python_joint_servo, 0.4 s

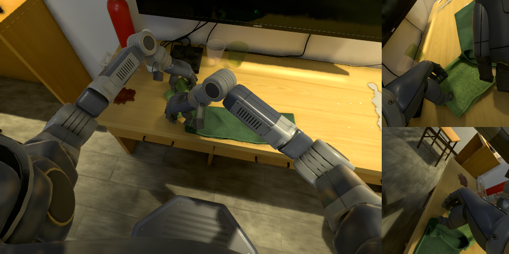R joints 6 49 -67 79 60 -66 -29, 438 122 533, 4 -1 -100, 7 100 0, 24, tips 15 26 125, 21 65 125, 4 65 125, -12 66 122, -28 68 109. L joints 32 54 -58 61 72 -71 -52, 589 144 527, -1 0 -100, -42 91 0, 42, tips 15 -19 124, 21 -76 125, 4 -75 125, -12 -71 122, -28 -73 109. Torso joints 259. Camera 99 14 1104, 49 10 -87, 20 -98 0
right.servo_j([0.106, 0.863, -1.162, 1.371, 1.048, -1.149, -0.505])
right.gripper.move(0.024)
right.move_thumb(0.015, 0.026, 0.125)
right.move_index(0.021, 0.065, 0.125)
right.move_middle(0.004, 0.065, 0.125)
right.move_ring(-0.012, 0.066, 0.122)
right.move_little(-0.028, 0.068, 0.109)
left.servo_j([0.554, 0.941, -1.005, 1.062, 1.260, -1.247, -0.916])
left.gripper.move(0.042)
left.move_thumb(0.015, -0.019, 0.124)
left.move_index(0.021, -0.076, 0.125)
left.move_middle(0.004, -0.075, 0.125)
left.move_ring(-0.012, -0.071, 0.122)
left.move_little(-0.028, -0.073, 0.109)
torso.move(0.259)

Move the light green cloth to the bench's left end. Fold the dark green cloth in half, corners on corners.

right.servo_j([0.293, 0.858, -1.152, 1.626, 0.937, -1.288, -0.194])
right.gripper.move(0.023)
right.move_thumb(0.015, 0.027, 0.125)
right.move_index(0.021, 0.066, 0.125)
right.move_middle(0.004, 0.066, 0.125)
left.servo_j([0.622, 0.964, -0.990, 1.197, 1.260, -1.345, -0.838])
left.gripper.move(0.048)
left.move_thumb(0.015, -0.015, 0.124)
left.move_index(0.021, -0.078, 0.125)
left.move_middle(0.004, -0.078, 0.125)
left.move_ring(-0.012, -0.079, 0.122)
left.move_little(-0.028, -0.082, 0.110)
